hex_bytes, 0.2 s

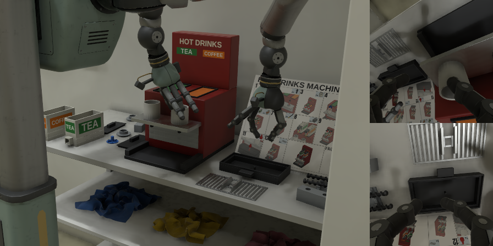R 241 427 1249, -4 100 1, -84 -4 54, 25, tips 0 -22 145, 23 103 129, 0 21 146, -23 103 129. L -24 370 1322, 30 94 14, -43 0 90, 53, tips 0 31 144, 23 -101 130, 0 -39 147, -23 -102 129. Base. Camera 576, 0 30 95, 100 -2 0

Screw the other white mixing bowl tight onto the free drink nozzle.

8008087FD800800800CDA8008008008008008008008008008008008007608DB84A76B7FC6667A180082580C800800800800800800800800800800800800
